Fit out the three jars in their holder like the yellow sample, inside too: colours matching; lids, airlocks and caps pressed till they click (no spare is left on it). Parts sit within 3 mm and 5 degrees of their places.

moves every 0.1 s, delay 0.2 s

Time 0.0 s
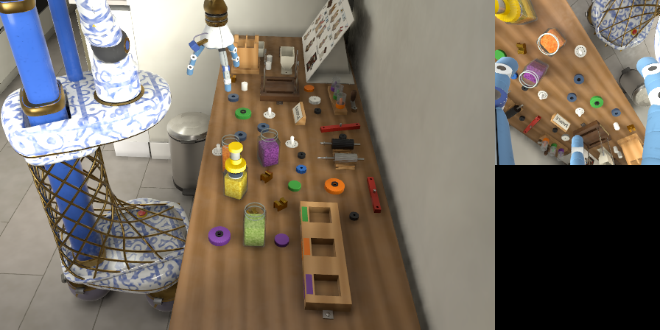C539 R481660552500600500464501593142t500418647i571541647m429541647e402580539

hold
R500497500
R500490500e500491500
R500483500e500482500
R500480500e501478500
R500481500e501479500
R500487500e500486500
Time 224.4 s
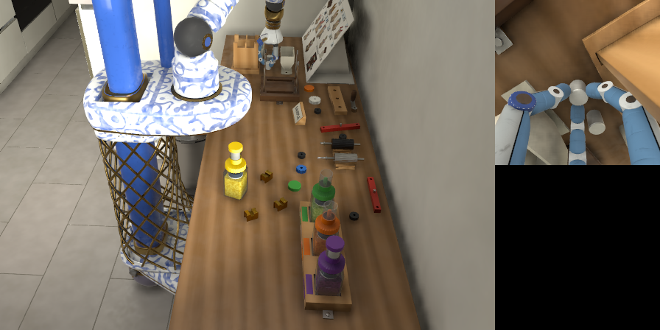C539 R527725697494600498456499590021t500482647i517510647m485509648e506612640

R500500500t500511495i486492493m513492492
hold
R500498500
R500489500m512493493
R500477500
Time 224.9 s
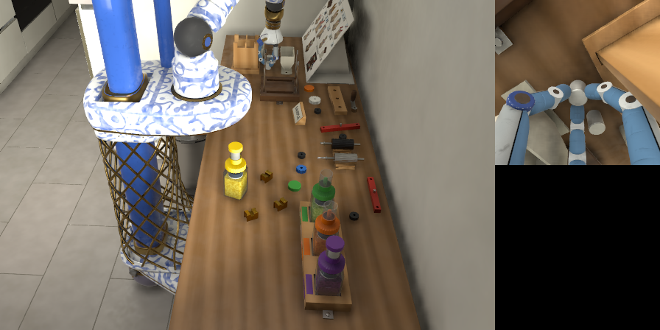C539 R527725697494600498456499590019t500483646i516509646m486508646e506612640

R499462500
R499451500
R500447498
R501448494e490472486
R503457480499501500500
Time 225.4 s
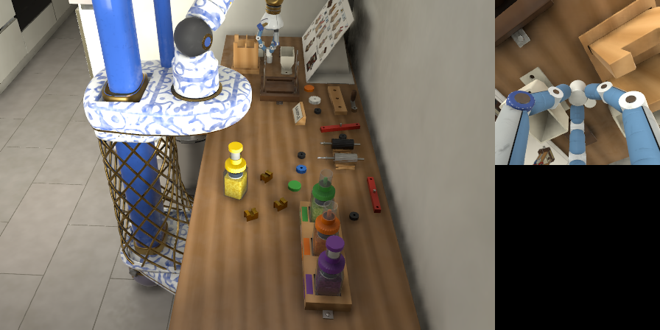C539 R527707697495600498456499590019t500483646i516509646m486508646e504602636

R504468463499503500500
R506478453500504501500
R507484449500504501500
R507487447499504500500
R507489446499504500500i488491493
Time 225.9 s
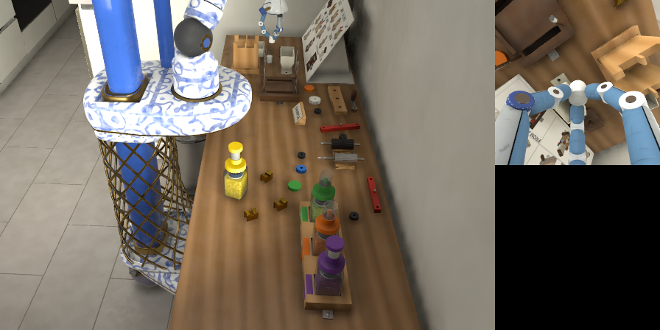C539 R529688681494600499460499591019t500483646i516509646m486508646e500584622

R507493446499504501500
R507496446499504501500
R507496446499504500500
R507496446499505500500
R508497446499505500500
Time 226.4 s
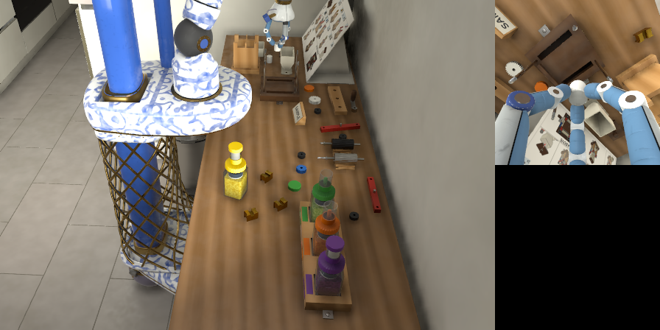C539 R532684652494600499467499594019t500483646i516509646m486508646e496571604

R509497446499504501500
R512497447499504501500
R517497448499504500500
R520497449499504500500
R522496450499504500500
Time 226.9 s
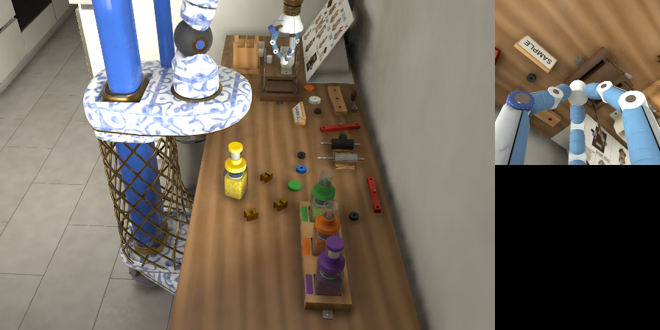C539 R538682620494600500475499597019t500483646i516508646m486508646e491564587

R521497450499504500500
R518497449499505500500
R515497448499505500500
R512497448500504499500
R508497447500503499500
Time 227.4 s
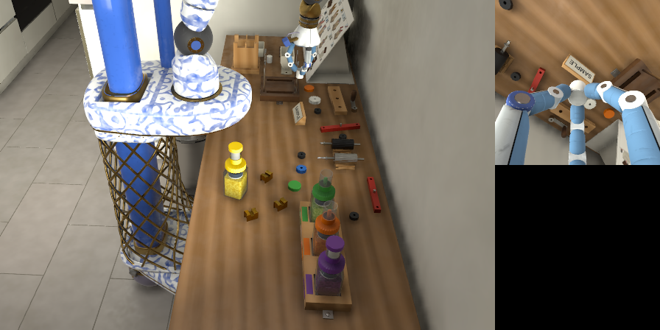C539 R547680592493600500484499599019t500483646i516508646m486508646e492564579

R504497446499503500500i487492493m511493494
R501497446499504500500
R498497446499504500500
R494497446499504500500
R491497446499505500500e499499491
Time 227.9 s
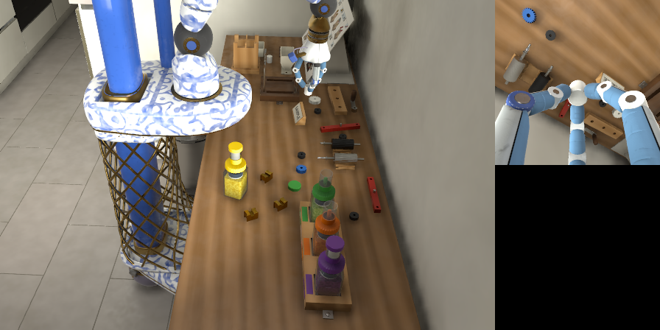C539 R549679566494600501490498599019t500483646i516509646m486508646e491563573

R492497446499505500500
R495497447499504500500
R499497446499504500500
R503497446499504500500
R506497447499504500500
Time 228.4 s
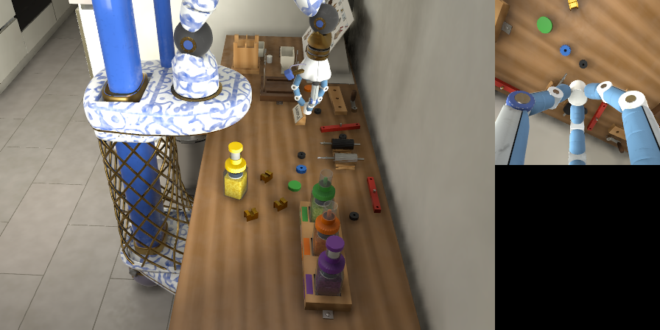C539 R545677536494600501498499600019t500483646i516509646m486508646e492563566

R507497447499505500500
R507497446499504500500
R507497446499504500500
R507497446499504500500
R507496447499504499500
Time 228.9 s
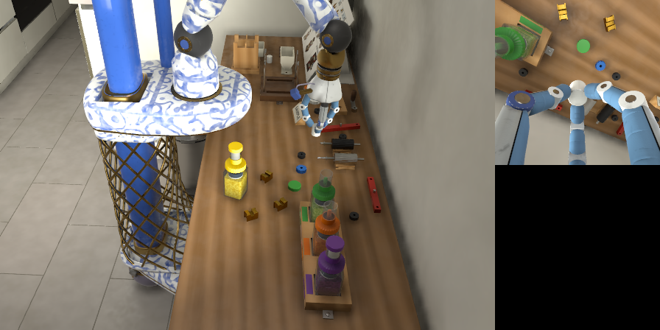C539 R548675507494600501506499600019t500483646i516509646m486508646e500569555

R507497447499504499500
R506498450500504500500
R505504463500503500500
R503509479499502499500
R501507492
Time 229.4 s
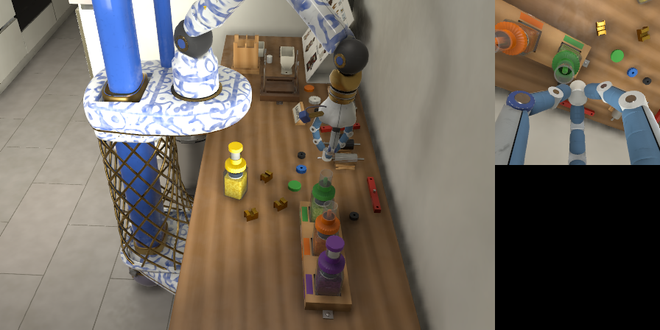C539 R551674479493600502513498599019t500483646i516509646m486508646e508580539

R500502498
hold
hold
hold
hold
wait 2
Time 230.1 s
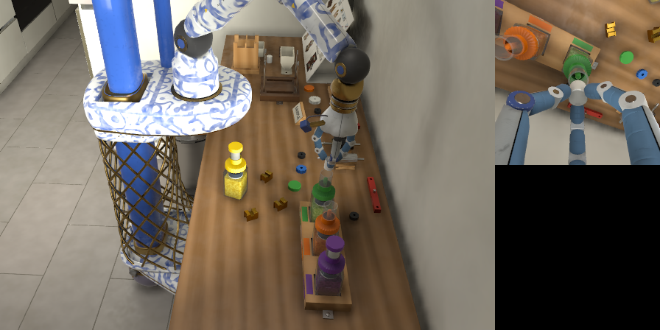C539 R551677475494600501514499599019t500483646i516509646m486508646e510584535

Rt501511495m510493495
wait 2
R498504501
R497509501e504502501
R498512500
R500513500
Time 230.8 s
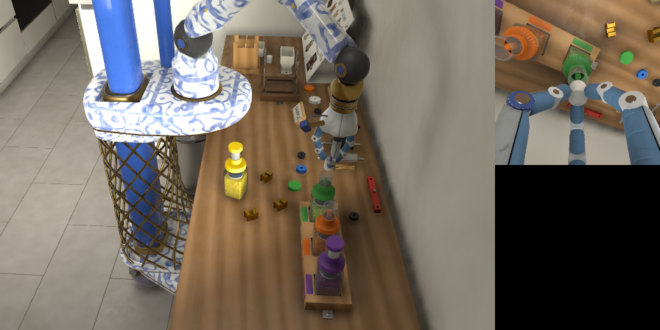C539 R551677475494600501514499599019t500483646i516509646m485508646e510584535

R499514500
R499512500
R500507500
hold
hold
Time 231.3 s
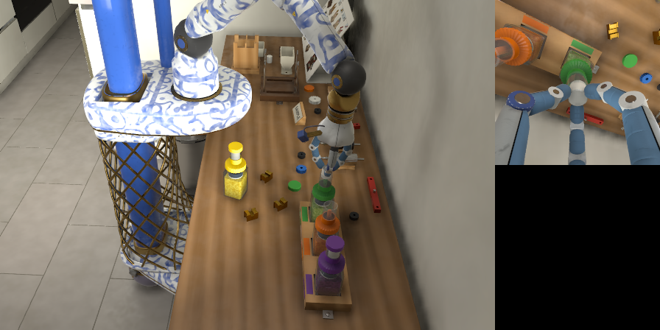C539 R550684475494600502514499599019t500483646i516509646m485508646e512586535

hold
R500500500t500506498i493496497m506496497
R500501500t500499500i499500500m501500500
Ri501500500m499501500
R500499500t500499500i502501500m499501500
R500498500t500499500m498501500
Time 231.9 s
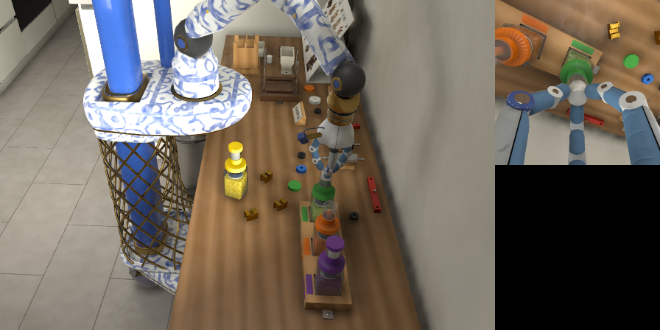C539 R550685475494600501514499599021t500481647i517510647m485508647e512586534

R500496500t500498500i502501500m498501500
R499488501t500493500i506503500m493504500
R499481506500502500500i505503500
R497484524500506500500
R496492542500511501500m498502500
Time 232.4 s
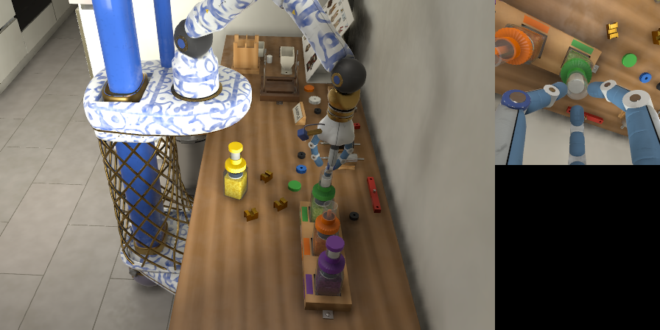C539 R550682476494600501515499599031t500476647i521512646m480511647e511585535

R494497552500513501500
R494501553501514500500
R494503554501514500500
R494503555500514500500
R494503555499514500500
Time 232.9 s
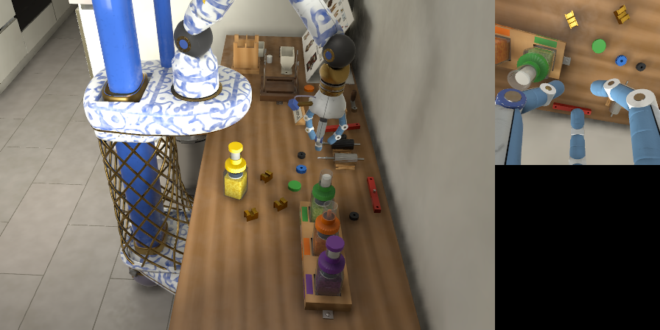C539 R548679500495600502536500593037t500473647i523513646m477513647e506574549

R494503554500514499500
R494503554500513499500
R495503554500513500500
R498503555500514500500
R502503554500514500500e491496522
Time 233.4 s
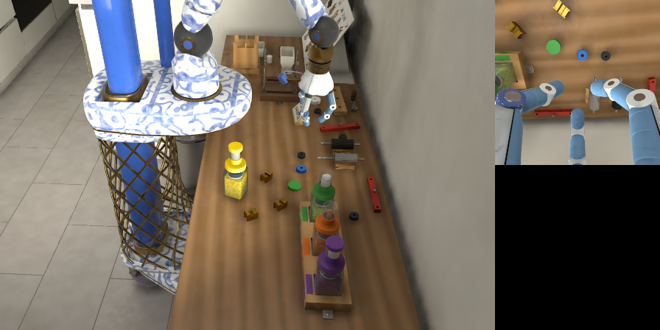C539 R545681529497600501558501581037t500473647i523513646m477513647e497566563

R506503554499514500500e496498521
R508503554499514500500e499499519
R508502553500514500500
R506502553500514500500
R502503554500513500500
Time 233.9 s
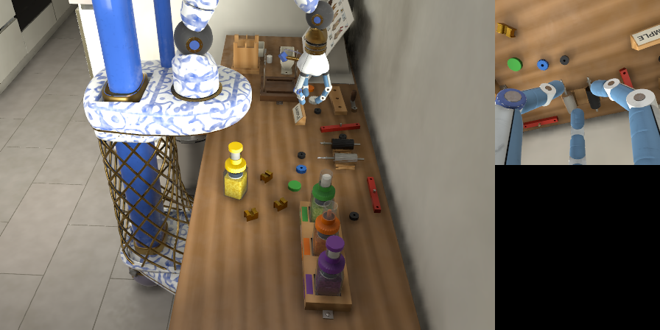C539 R548682559498600499577503563037t500473647i523513646m477513647e493563575

R498503555499513500500
R494503554499513500500
R491502553500513500500
R488502553500513500500
R484503552499513500500
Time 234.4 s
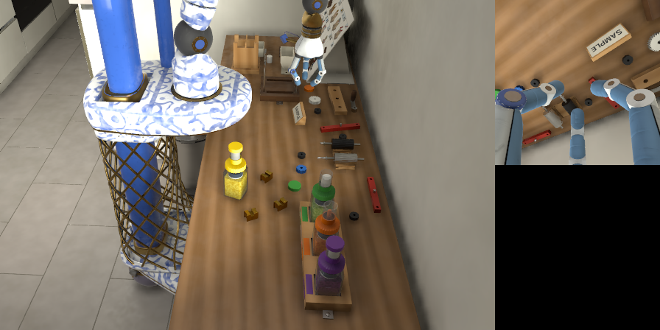C539 R548684588497600497591504542037t500473647i523513646m477513647e492564585

R481503551499513500500
R480502550500514500500
R482503550501514501500
R485503552501514501500
R490503553501514500500e498509527
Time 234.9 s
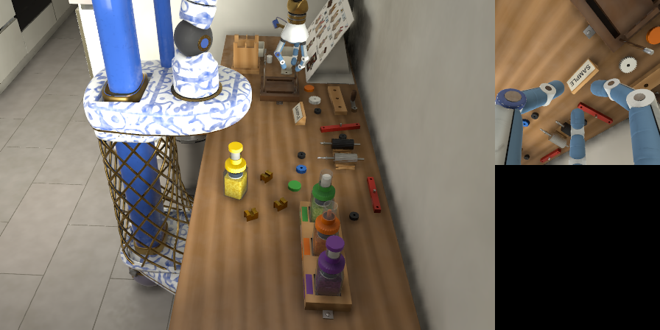C539 R539685616497600496598504518037t500473647i523513646m477513647e489565594

R492503553500514500500
R493503554500514500500
R494503554501514500500
R494503553501514500500
R494504553501514500500
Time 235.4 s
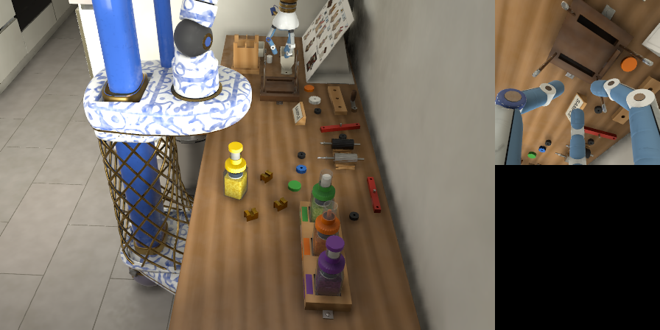C539 R535687646495600496600504492037t500473647i523513646m477513647e489570609

R494506553501513500500
R494509553501513500500
R494511553501513499500
R495512553501513499500
R495512552501514500500
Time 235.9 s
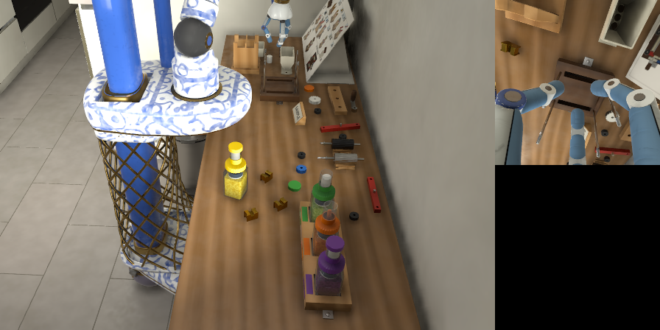C539 R532691675494600497594504467037t500473647i523513646m477513647e489581625

R495513552501514500500
R495514551502513500500
R496518548502512500500
R497531537501509500500
R499542523501506499500
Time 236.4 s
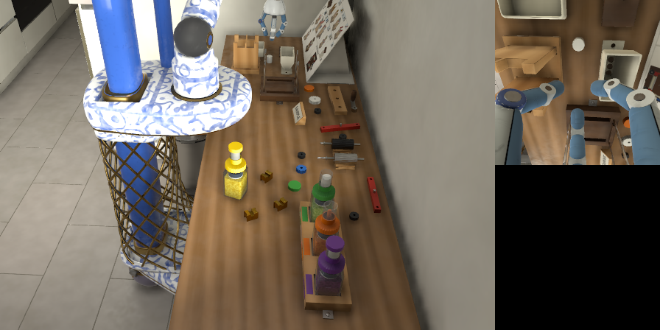C539 R529699706494600499582505442037t500473647i523513646m477513647e490605645

R501539511501503499500
R502528503
R502515499
R501505499
hold
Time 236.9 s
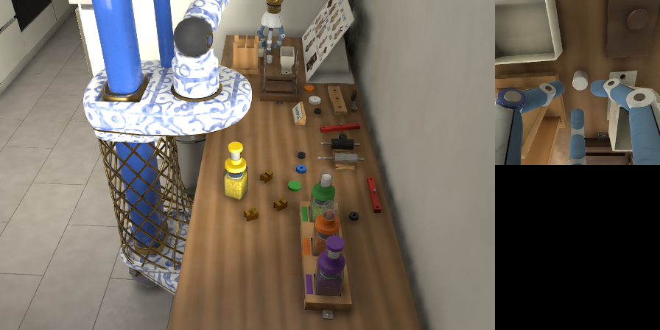C539 R529716712495600500578504438037t500473647i523513646m477513647e491619650

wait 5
R500500499
hold
hold
hold
R500504498
R501510496
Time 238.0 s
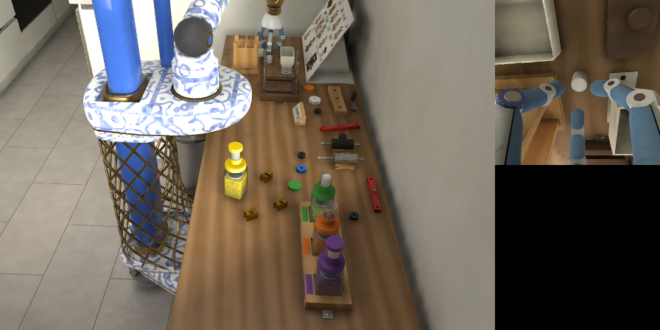C539 R529716712495600500578504438037t500473647i523513646m477513647e491619650

R501513497
R500514499
R500514500
R500512500
R500507500
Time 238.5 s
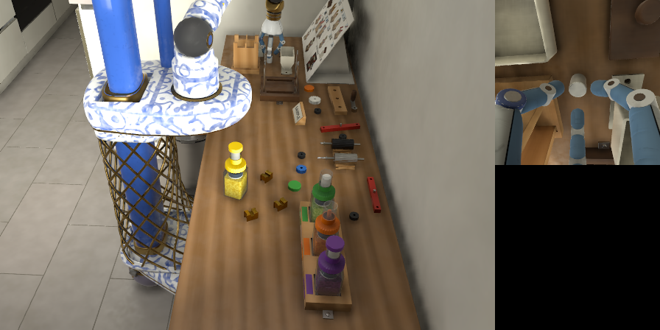C539 R529723711495600500578504438037t500473647i523513646m477513647e492623651

hold
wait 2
R500500500t500505500i496498500m504497500
R500501500
Rt500505500i496498500m504497500
Rt500505500i496498500m505498500
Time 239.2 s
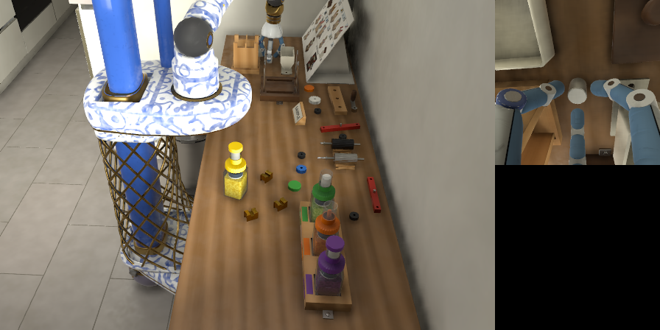C539 R529725711495600500578504438036t500475647i522513646m478513647e492624651

Rt500505500i496498500m505498500
Rt500505500i496498500m505498500
Rt500505500i496497500m505497500
Rt500503498i497498498m503498498
Rt500506496i491495495m508495495
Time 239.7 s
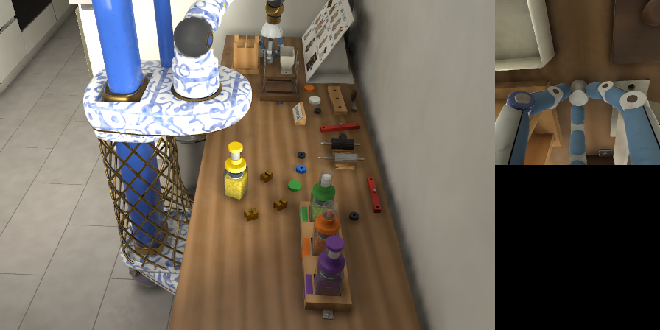C539 R529725711495600500578504438022t500482647i517510647m484510647e492624651

Rt500510494i487492492m513492492
Rt500511495i486492493m513492493
Ri487492493m513493493
R500498499
R500488499i487491493
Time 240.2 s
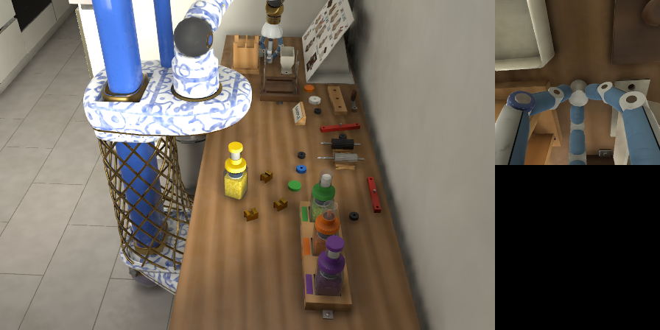C539 R529725711495600500578504438019t500483646i516510646m485508646e492624651

R500475500
R500460500
R500450497e492470493
R501450487500499500500
R502457474500497500500
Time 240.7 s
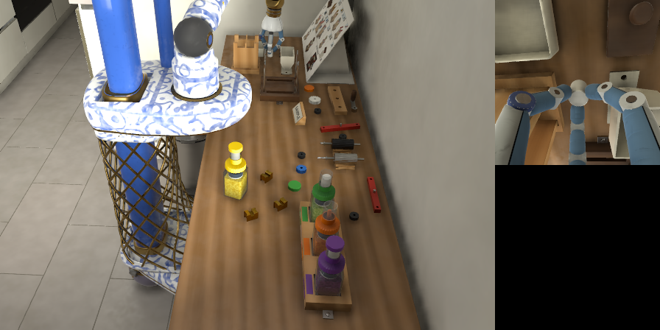C539 R529715711495600500578504438019t500484646i516510646m486508646e491617649

R504470459500495501500
R505480449499493500500
R506484445499493500500
R505485445499493500500
R506486444499492500500
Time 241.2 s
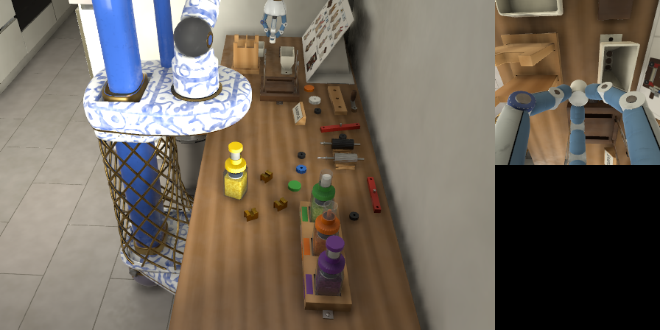C539 R530694692495600501583505445019t500484646i516510646m486508646e488590635

R506487444499492501500
R505488444498493501500
R505490444498493500500
R505493443499492500500
R506496443499492500500
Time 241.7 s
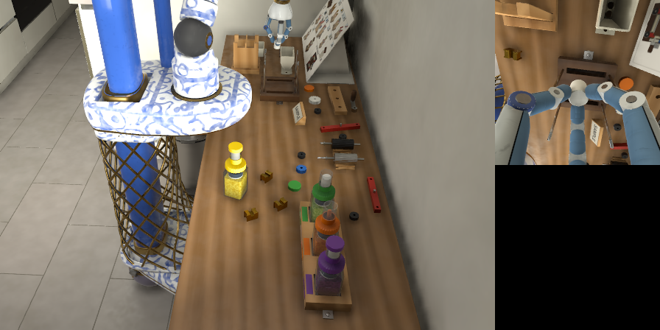C539 R532687662495600500590505456018t500483646i516510646m486508646e487574617

R507497443499492500500i488490493m512494494
R507496443499492500500
R509496443499493500500
R513497444499493500500
R519497446499492500500
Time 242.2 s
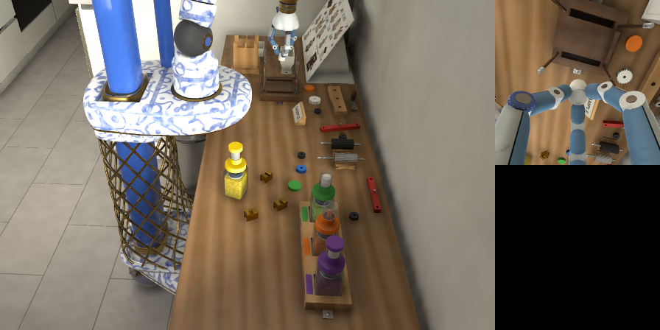C539 R535685631495600499595504470018t500483646i516509646m487508646e486566600

R523496448499492500500
R522496447499493500500
R519496446499493500500m510493495e506500488
R516496446499493500500
R514497446499493500500
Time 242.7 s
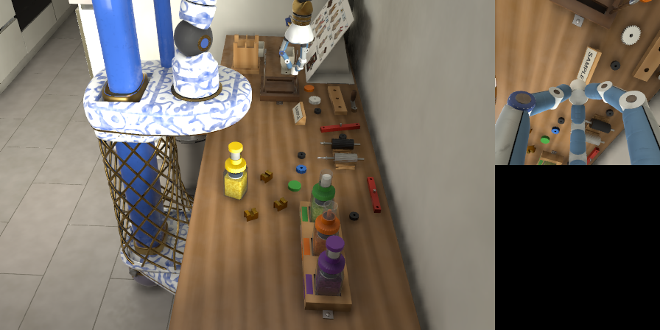C539 R544683605495600499598504483018t500483646i516509646m487508646e489564592

R510497444499493500500
R505497443499493500500
R501496444499493499500
R498496444499494499500
R493496444499493500500
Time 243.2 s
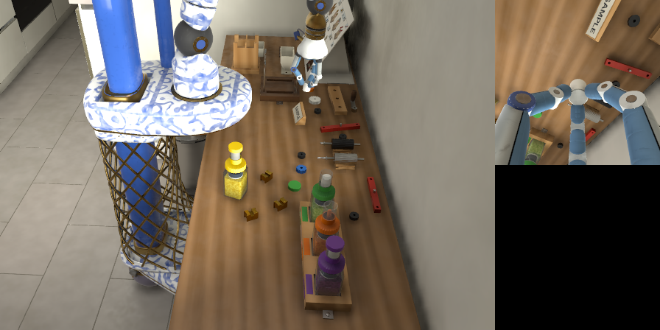C539 R549681575495600498600505496018t500483646i516509646m486508646e492564584

R490496445499492500500
R489496445499493500500
R489496445499493500500
R493497444499492500500
R497497444499492500500
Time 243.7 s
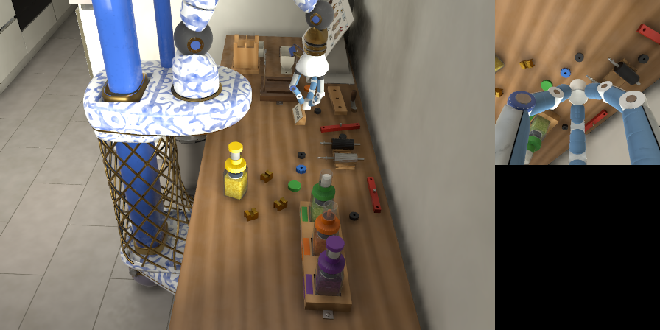C539 R545679544496600497600504509018t500483646i516509646m486508646e492563574

R501497444499492500500
R504497444499493500500
R506497443499493500500e522514479
R506497444499492500500e522515477
R505497444499492500500
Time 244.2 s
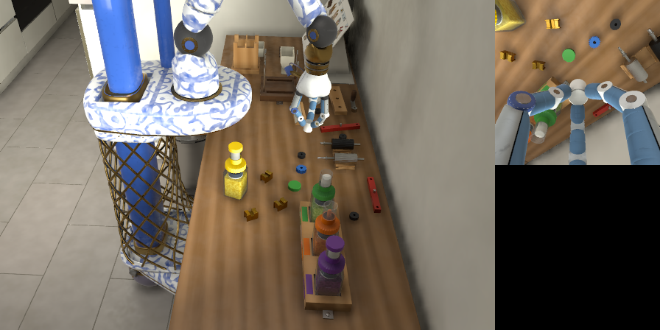C539 R543677514496600497597504523018t500483646i516509646m486508646e499567564

R505497444499493499500
R505497444499493499500
R506497444499492500500
R506497444499492500500
R506497444499493499500
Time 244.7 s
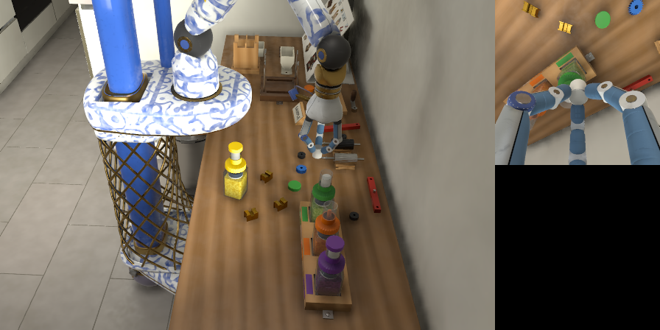C539 R545676483497600497593504537018t500483646i516509646m486508646e509576548

R505497444499493499500
R506499448499493499500
R505504461499495499500
R503509477499497499500
R501507490
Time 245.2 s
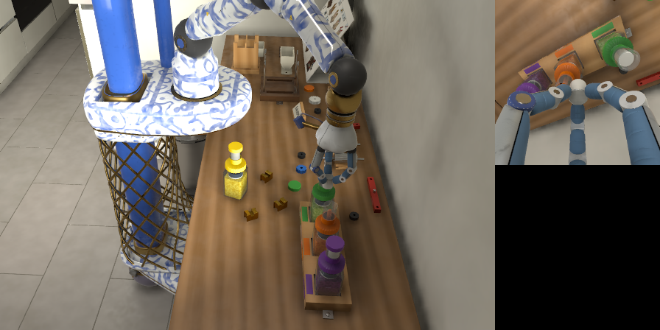C539 R547674453497600496587504549018t500483646i516509646m486508646e512593526

Rt501511495i488490493m509494495
hold
hold
hold
R501504500
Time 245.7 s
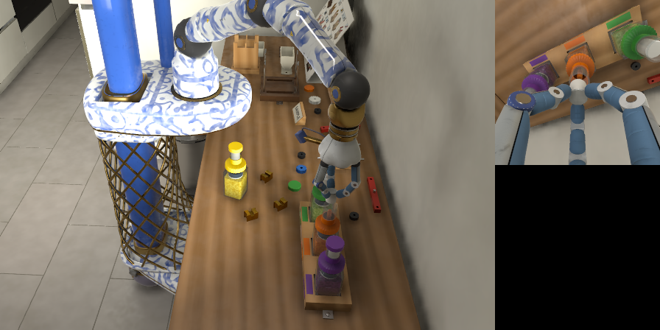C539 R548677447498600495586504552018t500483646i516509646m486508646e512599521

R502509500500499500500
R501512500
R500513500
R500513500
R500511500
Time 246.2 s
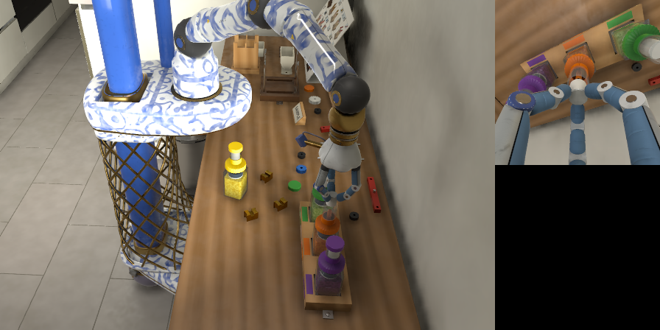C539 R548680447498600495585504552018t500483646i516509646m486508646e513600521

R500507500
hold
hold
hold
R500500500t501506498i493495497m504497498
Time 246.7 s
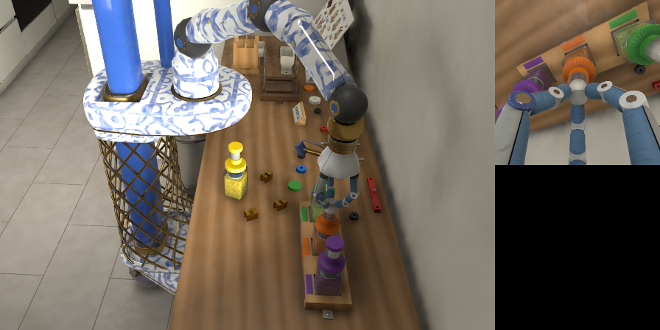C539 R548685447498600495585504552018t500483646i516509646m486508646e514602520

Rt500501500i499500500m501500500
Rt500499500i501500500m499501500
Rt500499500i501500500m499501500
R500498500t500498499i502500499m498501499
R500496500t500498499i502501499m498501499
R499488501t500491499i508505499m492504500
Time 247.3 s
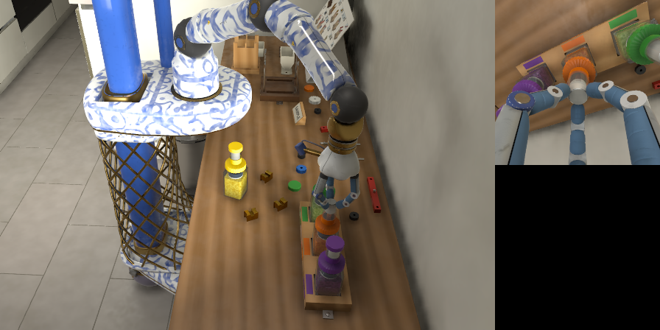C539 R548685447498600495585504552022t500481647i518510647m485509646e514602520

R498480506t500486500i512507500m487507501e500489509
R495482524500498500500t500483500i515509501m484509501
R492488543500497500500t500484501i514508501m484509501
R490494553501496500500t500490500i508505500
R489497554502496500500i504503500
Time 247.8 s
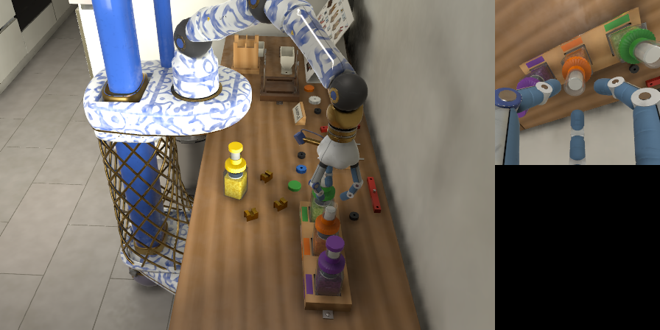C539 R547679451498600495585504553050t500466646i529516646m473516647e513595525

R489500554502496500500
R489503554502496501500
R490514550502496501500
R492527544502497500500
R493538536502497500500
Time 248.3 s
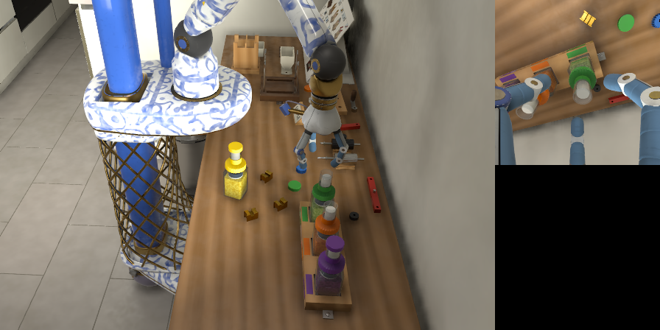C539 R542678480499600496580503559071t500457646i537522647m462522647e506576544

R494544531502497500500
R494546528502498500500e514511498
R494546528502498500500
R494546528501498500500
R495544526500498500500
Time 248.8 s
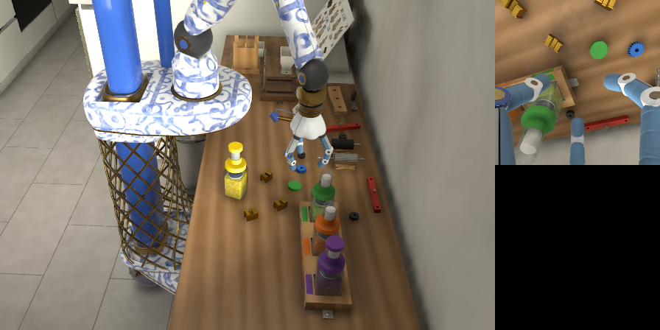C539 R539698500500600499577501564071t500457646i538522647m462522647e508576548

R496537519
R497527511
R499514504
R500504501
hold
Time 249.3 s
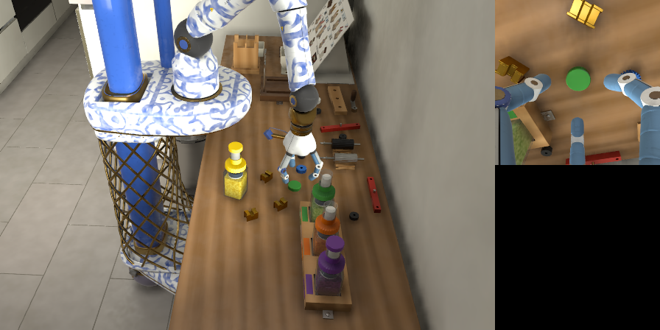C539 R536719511499600500575501566071t500457646i538522647m462522647e516584543

hold
R500508499t500502500i498499500m503498499
R500517499t500505500i496497500m505497499
R500520499
R500518499t500505500i496497500m504498500
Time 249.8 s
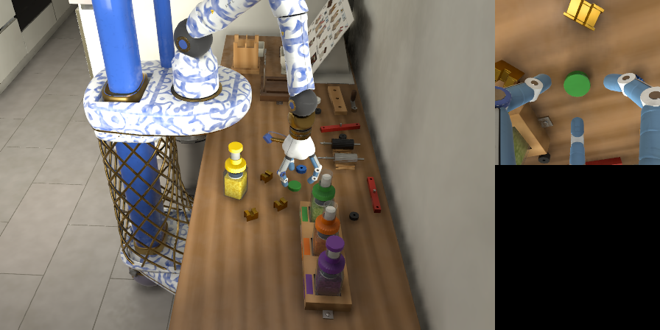C539 R536723512500600500575500566069t500458646i537521647m464521647e517586542

R500511500t500505500i496498500m504498500
Rt500505500i495498500
Rt500505500i495498500m504498500
Rt500505500i496498500m504498500
Rt500505500i496497500
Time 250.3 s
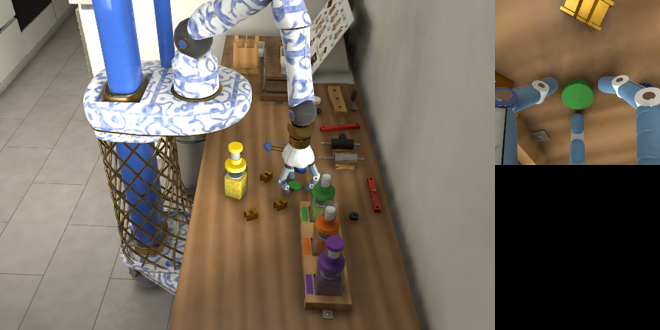C539 R537729511500600500575500566052t500466646i530517647m470517646e519591538

Rt500505500i496497500m503498500
Rt500505500i496497500m503498500
Rt500504500i496498500m503498500
Rt500504500i496498500m503498500
Rt500505500i495498500m503498500
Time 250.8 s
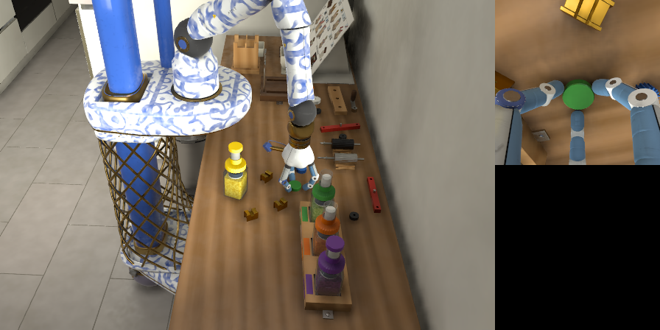C539 R537729511500600500575500566039t500474646i524514647m475514646e519591538

Rt500499500i499500500m503498500
Rt500503499i495497498m504498499
Rt500507497i490494495m509495496
Rt500512495i486492493m513493494
R500498500
R500489500t500510496
